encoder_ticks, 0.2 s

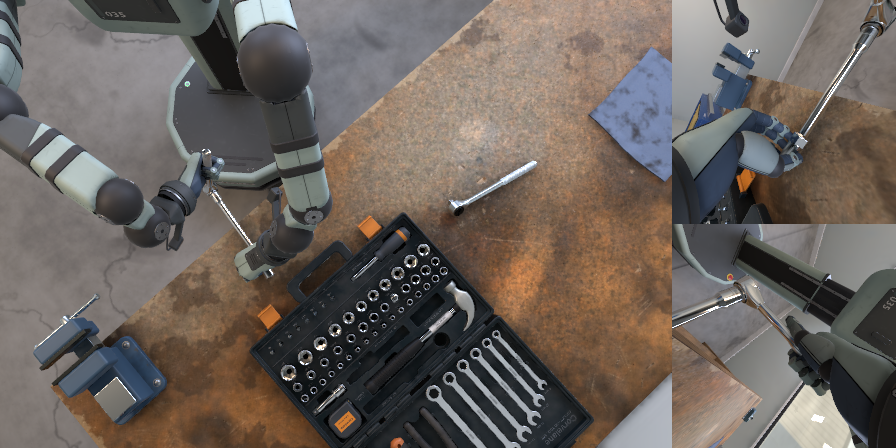R joints 100 -9 77 59 59 -72 121, 380 176 97, -25 85 -47, -87 -41 -28, 0, tips 52 83 64, 19 38 50, 5 35 44, -10 34 39. L joints 130 13 -11 94 -35 -19 -62, 541 220 21, 3 6 -100, -50 86 4, 15, tips 13 -24 104, 20 -53 104, 4 -52 105, -11 -49 102. Torso joints 725. Camera 568 378 984, -11 -1 -99, -6 100 0
3189,1950,2925,2722,2721,1234,3426,0,52,83,64,19,38,50,5,35,44,-10,34,39,3527,2198,1927,3121,1651,1836,1345,15,13,-24,104,20,-53,104,4,-52,105,-11,-49,102,725

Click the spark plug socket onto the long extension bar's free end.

3197,1948,2920,2725,2713,1237,3413,0,54,80,67,19,38,47,4,38,44,-10,37,39,3534,2193,1928,3139,1659,1854,1355,1,18,-55,90,17,-35,97,4,-43,101,-10,-44,100,725
